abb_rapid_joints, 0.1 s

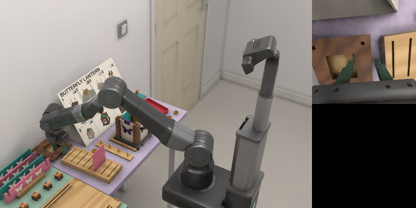R joints -21 63 52 0 65 112, 709 180 25, 0 0 -100, -100 2 0, 52. Torso joints 489. Base. Camera -444 1200 1378, 42 -69 -59, -85 -52 1
MoveAbsJ [-21.0,63.4,51.6,0.0,64.9,111.9], vmax, fine, tool0;
g_MoveTo 52.0;
Set_torso [488.9];
Set_base [0.0,0.0,0.0];

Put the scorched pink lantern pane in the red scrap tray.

MoveAbsJ [-21.0,61.8,51.4,0.0,66.6,111.9], vmax, fine, tool0;
g_MoveTo 13.0;
Set_base [-0.1,-0.1,0.0];
